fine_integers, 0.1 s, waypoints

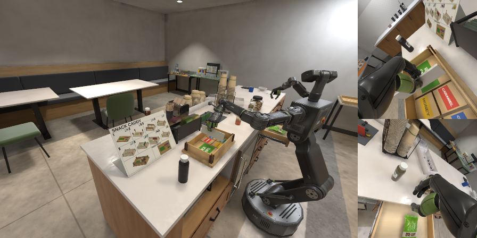R 414 -289 455, 0 -1 -100, 100 0 0, 21, tips 15 29 124, 24 65 125, 7 65 125, -10 41 66, -21 40 59. L 353 661 351, -3 10 -99, 31 -94 -10, 1, tips 15 -39 125, 24 -55 125, 6 -54 126, -10 -42 56, -22 -42 51. Base. Camera -343 1398 888, 76 -49 -43, -53 -85 4
41407,-28858,45506,22154,22169,-30,2096,1479,2876,12424,2393,6469,12501,657,6475,12504,-1007,4073,6554,-2117,3958,5921,35345,66121,35053,-29974,-4861,144,99,1473,-3871,12464,2388,-5492,12547,620,-5448,12601,-1047,-4240,5571,-2215,-4221,5072,0,0,0

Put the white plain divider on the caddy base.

41426,-28895,45490,22157,22174,-23,2028,1481,2870,12425,2394,6509,12500,655,6480,12501,-1010,4076,6539,-2086,3962,5926,35258,66384,29302,-29919,-4941,142,0,1668,-5612,11821,2197,-4819,12309,559,-4638,12212,-1070,-4249,5556,-2172,-4222,5060,0,-3,6
